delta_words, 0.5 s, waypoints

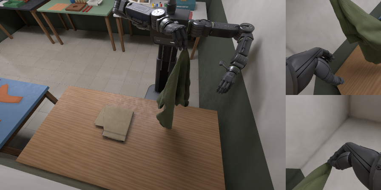R 161 328 465, 35 61 -71, 27 -79 -55, 0, tips 12 37 104, 20 37 104, 4 44 107, -11 38 102, -23 40 92. L 440 644 477, -28 88 -38, 52 47 71, 61, tips 13 -2 105, 18 -76 105, 4 -76 105, -11 -76 102, -23 -76 91. Base. Camera 1045, -3 82 57, 100 4 0

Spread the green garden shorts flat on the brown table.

R right 6 up 10 away 17 ccw 14t503519491i496492496m500490495r500500500 L right 0 close 1t500500500i500500500m500500500r500500500l499499499 B500500500
